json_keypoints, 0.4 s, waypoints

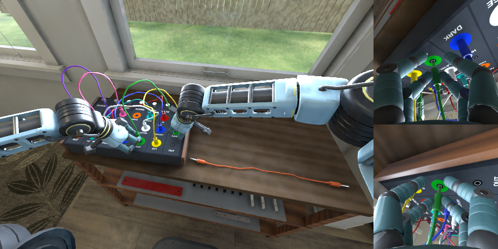R 495 106 99, 36 24 -90, -90 35 -27, 23, tips 19 -20 131, 19 19 131, -19 16 134, -19 -10 130. L 414 262 98, 43 -17 -89, 64 75 16, 24, tips 18 20 131, 19 -20 131, -19 -12 133, -19 12 133. Base. Camera 129 15 538, 66 12 -75, 18 -98 0
{"right": {"points": [451.2, 76.9, 207.1, 514.1, 98.8, 104.9, 475.1, 113.8, 93.3], "thumb": [18.6, -20.2, 130.9], "index": [18.6, 19.4, 130.7], "middle": [-18.6, 16.1, 134.2], "ring": [-18.6, -9.8, 129.9]}, "left": {"points": [362.7, 282.5, 204.7, 427.8, 278.3, 101.6, 399.7, 245.2, 94.6], "thumb": [18.5, 20.0, 131.0], "index": [18.6, -20.2, 130.7], "middle": [-18.6, -11.6, 133.2], "ring": [-18.6, 12.3, 133.5]}, "base": [0.0, 0.0, 0.000]}

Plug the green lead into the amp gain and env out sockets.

{"right": {"points": [452.1, 77.2, 197.9, 514.9, 98.6, 95.6, 476.0, 113.6, 84.0], "index": [18.6, 19.3, 130.6], "middle": [-18.6, -0.8, 128.8], "ring": [-18.6, 1.7, 124.8]}, "left": {"points": [363.1, 283.3, 196.1, 428.0, 279.6, 92.8, 399.5, 246.0, 85.8], "thumb": [18.4, 20.6, 130.9], "index": [18.6, -20.3, 130.6], "middle": [-18.6, -8.3, 128.9], "ring": [-18.6, 9.0, 129.5]}}
